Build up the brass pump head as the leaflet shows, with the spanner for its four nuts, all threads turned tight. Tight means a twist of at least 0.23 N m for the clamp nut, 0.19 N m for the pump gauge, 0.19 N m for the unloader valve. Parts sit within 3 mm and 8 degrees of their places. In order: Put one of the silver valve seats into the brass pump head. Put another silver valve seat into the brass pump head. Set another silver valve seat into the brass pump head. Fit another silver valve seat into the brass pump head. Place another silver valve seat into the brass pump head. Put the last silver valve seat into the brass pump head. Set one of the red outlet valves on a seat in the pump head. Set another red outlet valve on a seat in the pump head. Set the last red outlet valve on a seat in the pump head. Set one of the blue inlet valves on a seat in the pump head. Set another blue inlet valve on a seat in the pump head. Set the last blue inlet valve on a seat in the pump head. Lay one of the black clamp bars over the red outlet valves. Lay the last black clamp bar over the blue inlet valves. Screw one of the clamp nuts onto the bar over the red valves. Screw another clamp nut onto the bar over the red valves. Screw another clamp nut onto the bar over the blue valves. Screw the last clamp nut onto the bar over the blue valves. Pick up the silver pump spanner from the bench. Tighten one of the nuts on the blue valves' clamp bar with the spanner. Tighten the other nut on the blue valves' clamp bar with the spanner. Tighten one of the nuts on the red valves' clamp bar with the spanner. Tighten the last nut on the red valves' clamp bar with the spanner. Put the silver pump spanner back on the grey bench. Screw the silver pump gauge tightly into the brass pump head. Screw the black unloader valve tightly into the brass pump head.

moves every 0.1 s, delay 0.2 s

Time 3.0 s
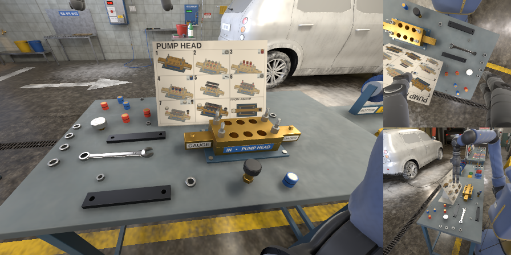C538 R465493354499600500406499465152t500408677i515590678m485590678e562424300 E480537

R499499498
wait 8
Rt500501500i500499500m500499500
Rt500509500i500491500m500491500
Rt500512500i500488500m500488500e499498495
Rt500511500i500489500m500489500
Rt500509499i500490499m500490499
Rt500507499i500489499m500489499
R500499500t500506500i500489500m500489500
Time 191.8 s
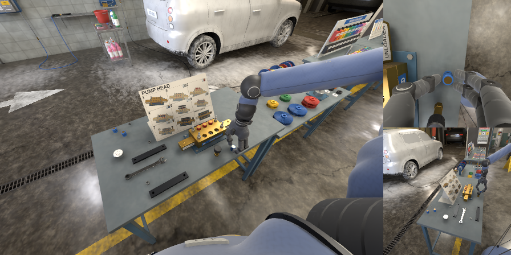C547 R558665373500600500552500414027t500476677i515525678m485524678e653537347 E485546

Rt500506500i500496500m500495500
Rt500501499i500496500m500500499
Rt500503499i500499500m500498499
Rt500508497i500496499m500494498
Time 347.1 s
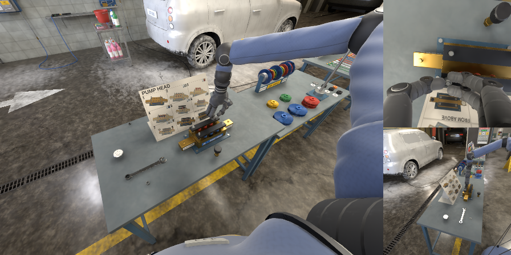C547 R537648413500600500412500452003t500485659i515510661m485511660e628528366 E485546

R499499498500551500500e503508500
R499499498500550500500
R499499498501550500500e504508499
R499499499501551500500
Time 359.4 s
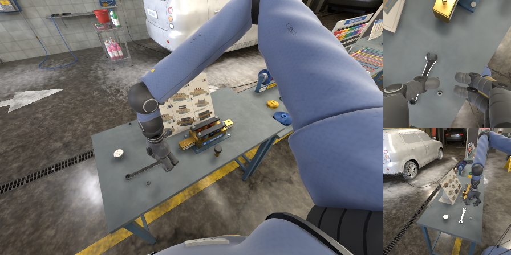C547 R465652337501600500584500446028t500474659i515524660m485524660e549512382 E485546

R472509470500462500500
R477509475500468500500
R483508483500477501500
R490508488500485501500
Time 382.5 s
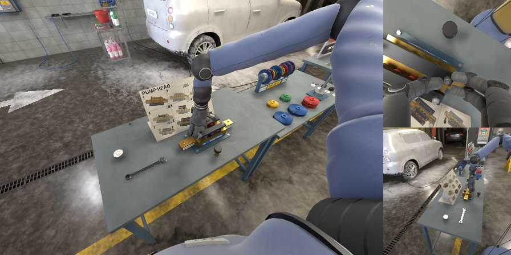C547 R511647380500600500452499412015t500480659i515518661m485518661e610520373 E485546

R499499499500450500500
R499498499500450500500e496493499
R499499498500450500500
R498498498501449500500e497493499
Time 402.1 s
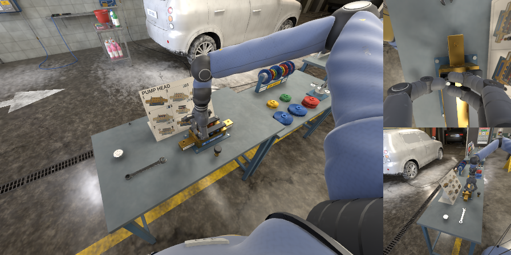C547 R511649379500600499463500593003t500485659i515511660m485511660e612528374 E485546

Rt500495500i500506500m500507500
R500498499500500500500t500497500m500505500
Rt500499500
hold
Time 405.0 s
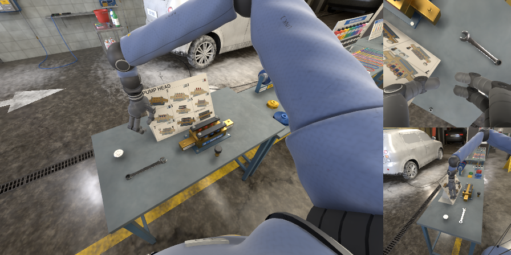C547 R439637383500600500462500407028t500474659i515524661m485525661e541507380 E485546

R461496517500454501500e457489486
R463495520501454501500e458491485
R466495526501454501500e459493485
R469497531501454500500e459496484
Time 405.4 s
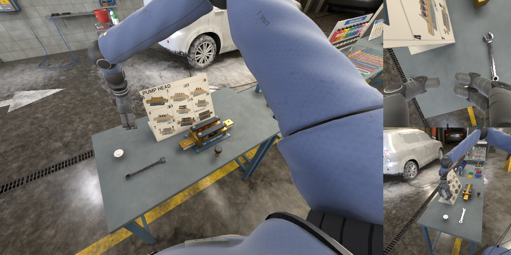C547 R422636389500600499527499404028t500474659i515524661m485525661e522502374 E485546

R471499537501455501500e458498483
R472503538501455501500e458505484
R474510538501456501500e459513486
R477519535501460501500e460523490
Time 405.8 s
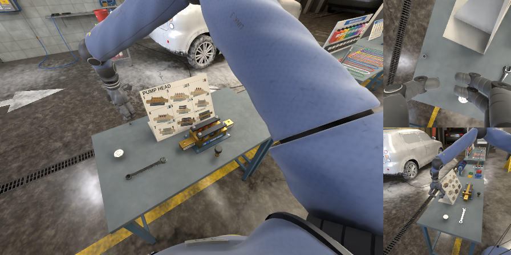C547 R410635403500600499580499440028t500474659i515524661m485525661e505499367 E485546

R481529528501467501500e470537499
R486536521501475501500e481549508
R492539512501484501500e491554514
R497536507501491500500e497549513
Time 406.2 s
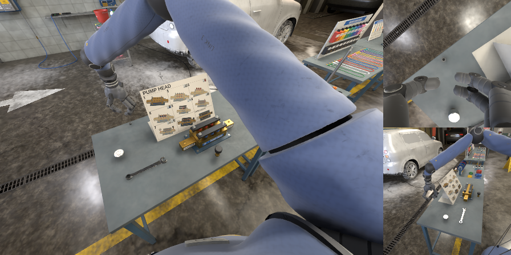C547 R401644417500600499599500490028t500474659i515524661m485525661e490506363 E485546

R499528502e498536508
R500518499e499525505
R500507498501500500500e500515503
Re499509501
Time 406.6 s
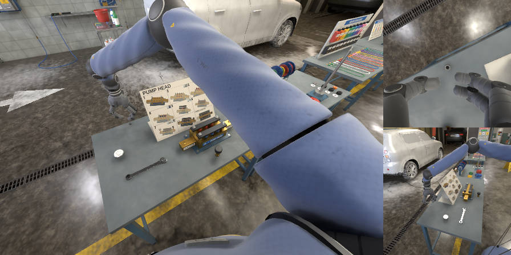C547 R399658420500600499600500502028t500474659i515524661m485525661e487524367 E485546

R500500499
hold
hold
hold
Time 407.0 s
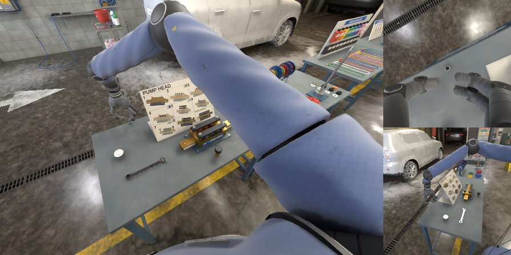C547 R399659420500600499600500502028t500474659i515524661m485525661e488526368 E485546

R500505502e498516502
R500512506e499526504
R500519508501500500500e497533504
R499522507e494536502
R499522504e494535501
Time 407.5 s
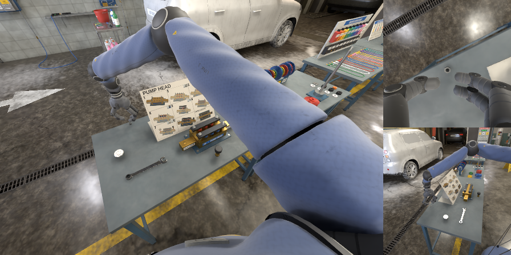C547 R399662421500600500600500502028t500474659i515524661m485525661e488531369 E485546

R499519501e497532502
R500514499e498524502
R500510498e497521500
R500504499e496513500
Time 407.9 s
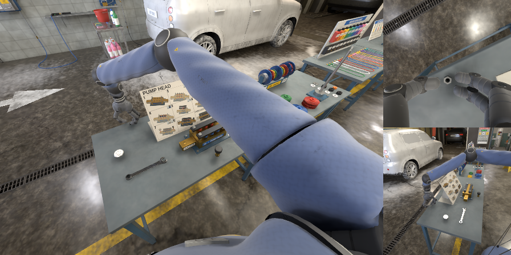C547 R399671424500600500600500502028t500474659i515524661m485525661e488543370 E485546

R500502498e496509499
Re495505498
hold
hold
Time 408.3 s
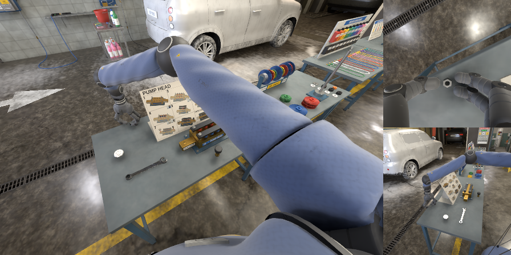C547 R399673424500600500600500502027t500474658i515524660m485524660e488547371 E485546

Rt500499500
Ri500501500
Rm500501501
hold
R500498497t500500501i500502501
R500496497t500504501i500497501m500497501
Rt500505500i500496500m500496500
Rt500505500i500495500m500495500
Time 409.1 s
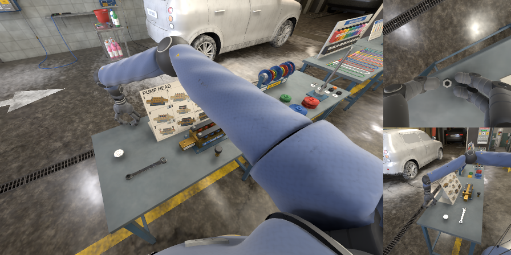C547 R399673424500600500600500502028t500474658i515525660m485524660e488546371 E485546

R500498498t500504500i500495500m500495500
Ri500495500m500495500
Rt500503500i500495500m500495500
Rt500503500i500495500m500495500
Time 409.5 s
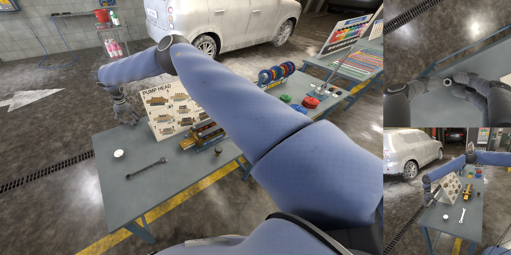C547 R399673423500600500600500502018t500479659i515520660m485520660e488546371 E485546

Rt500504500i500495500m500495500
Rt500504500i500495500m500495500
Rt500504500i500495500m500495500
Rt500504500i500495500m500495500
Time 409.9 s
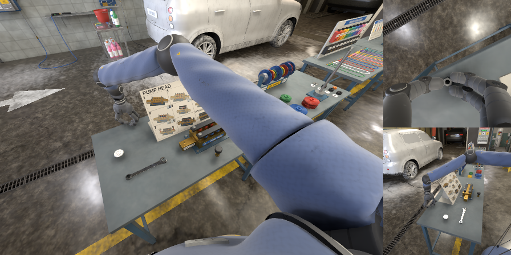C547 R399673423500600500600500502009t500482659i515514660m485514660e488546371 E485546

Rt500500499i500499499m500499499
Rt500501498i500498498m500498498
Rt500503497i500497497m500497497
Rt500505497
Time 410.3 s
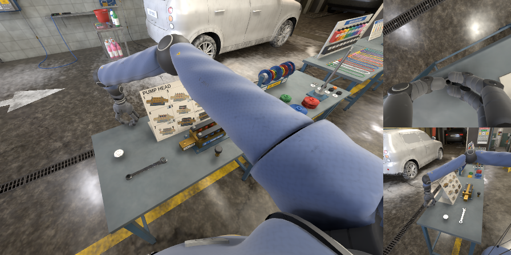C547 R399672423500600500600500502004t500485660i515511661m485511661e488546371 E485546

hold
Ri500496498m500496498
hold
hold
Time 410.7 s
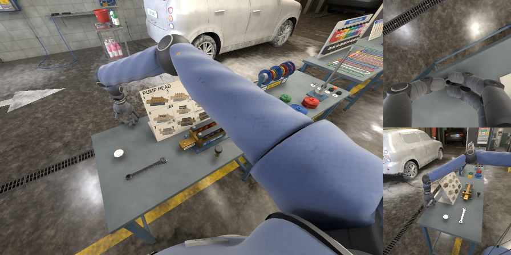C547 R399672423500600500600500502003t500485658i515511660m485510660e488546371 E485546

hold
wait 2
R501500498
hold
hold
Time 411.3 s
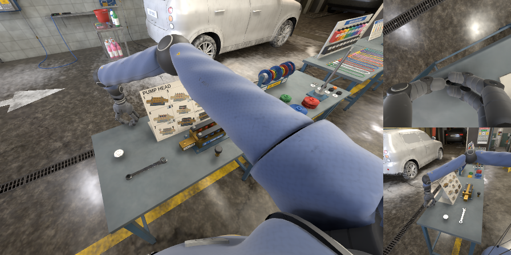C547 R399673423500600500600500502003t500485658i515511660m485510660e488546371 E485546

R500500499
R500499499
R500495499
R500490499
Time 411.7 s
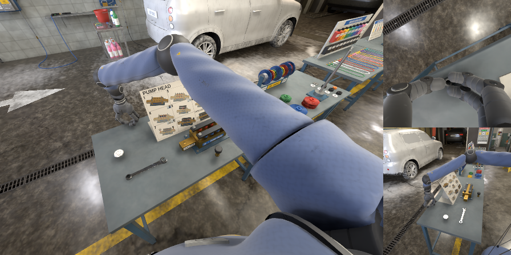C547 R399673423500600500600500502003t500485658i515511660m485510660e488546371 E485546

R500486499
R500485499
R500483499
R500480499500500499500
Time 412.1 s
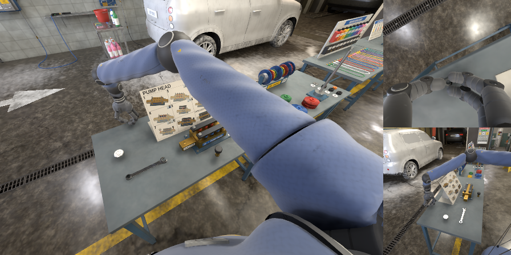C547 R399669423500600500600500502003t500485658i515511660m485510660e489544371 E485546

R501473498500500497500
R501464496500500495500
R502453493500499493500
R505448488500498492500
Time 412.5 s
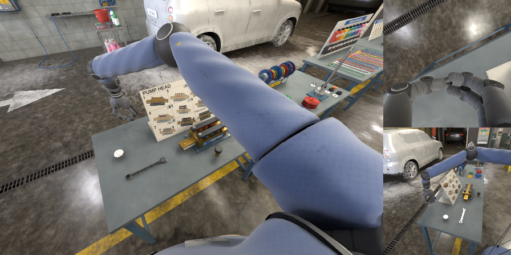C547 R399660423502600501600498502003t500485658i515511660m485510660e489538370 E485546

R510448481500498492500
R515454474500497493500
R520465466500496494500
R524476460499496496500e517462498
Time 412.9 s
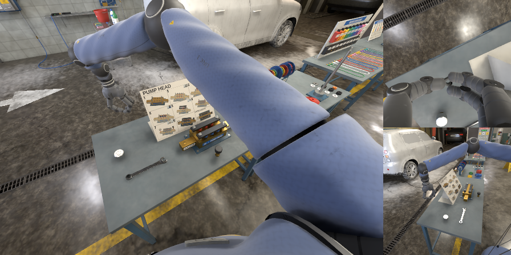C547 R402640418512599501599488504003t500485658i515511660m485510660e485524366 E485546

R530488455499495497500e526465502
R535496454499494498500e534475508
R542502458499493499500e541485513
R548503466499493500500
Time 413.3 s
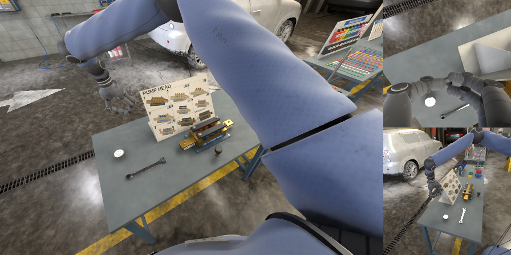C547 R413631401517599503598483511003t500485658i515511660m485510660e494507366 E485546

R553503475499493500500t500503499i500495497
R556503482498493500500
R557503489498493500500
R558503494499494499500
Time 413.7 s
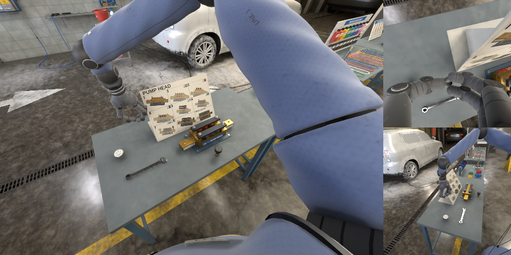C547 R433633389516599505596483521003t500485658i515511660m485510660e514500371 E485546

R558503498499494499500e549493507
R558503500499494499500e554500508
R557502504499494500500e557505508
R557502506500494500500e555503504
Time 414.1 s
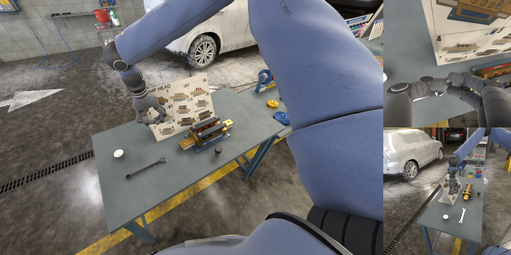C547 R457634388516599506594483530003t500485658i515511660m485510660e535497375 E485546

R557501507500494499500
R557501506500494499500
R556502507500494499500
R557503507500494499500e552500494
